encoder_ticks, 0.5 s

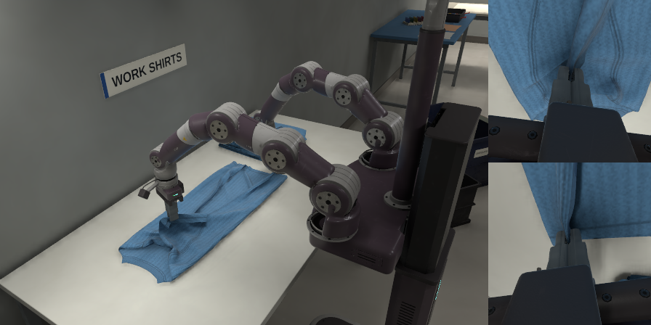R joints 6 50 21 73 -2 51 -95, 473 -241 42, -26 0 -97, 97 0 -26, 4. L joints 7 59 2 69 0 50 -117, 580 251 94, 0 0 -100, -94 35 0, 5. Torso joints 713. Base. Camera -231 988 904, 50 -71 -50, -83 -56 -4
2121,2614,2290,2876,2028,2626,964,4,2127,2718,2066,2838,2052,2618,712,5,713,0,0,2048

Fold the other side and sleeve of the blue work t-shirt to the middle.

2120,2649,2277,2843,2030,2646,963,6,2122,2801,2056,2754,2050,2626,654,6,713,0,0,2048
